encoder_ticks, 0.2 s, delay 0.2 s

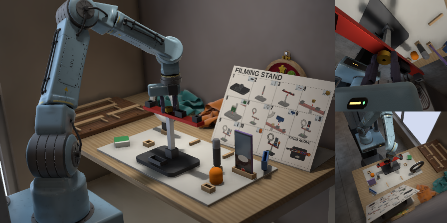R joints -44 36 -46 101 13 66 92, 549 112 204, 0 0 -100, 83 -56 0, 27. Torso joints 524. Base. Camera -407 -1090 738, 58 74 -33, 77 -63 -7
1545,2457,1525,3199,2191,2798,3094,27,524,0,0,2048

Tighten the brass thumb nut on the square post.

1502,2480,1450,3210,2237,2822,3288,0,525,0,0,2048
